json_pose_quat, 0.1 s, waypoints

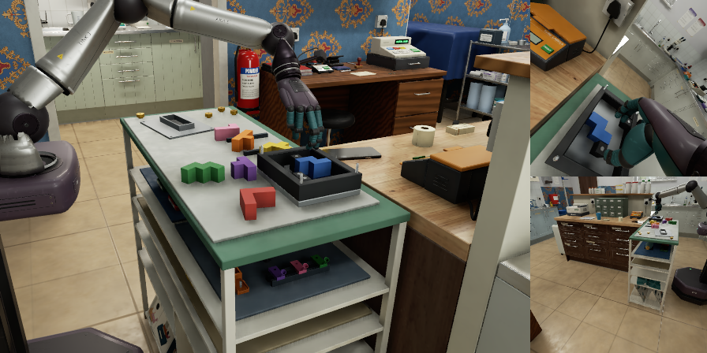R 653 -141 968, 0 0 -100, 11 -99 0, 60, tips 15 9 125, 24 85 126, 6 84 125, -10 40 66, -22 39 60. Base. Camera 236 -1030 1294, 32 86 -40, 94 -34 2
{"arm": {"position": [0.653, -0.141, 0.968], "rotation": [0.002, 0.999, 0.054, -0.002], "gripper": 0.060, "thumb": [0.015, 0.009, 0.125], "index": [0.024, 0.085, 0.126], "middle": [0.006, 0.084, 0.125], "ring": [-0.010, 0.040, 0.066], "little": [-0.022, 0.039, 0.060]}, "base": [0.000, 0.000, 0.000]}

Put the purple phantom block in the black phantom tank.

{"arm": {"position": [0.616, -0.123, 0.974], "rotation": [0.004, 0.998, 0.057, -0.006], "gripper": 0.083, "thumb": [0.015, -0.003, 0.125], "index": [0.024, 0.096, 0.125], "middle": [0.006, 0.097, 0.125], "little": [-0.021, 0.039, 0.060]}}
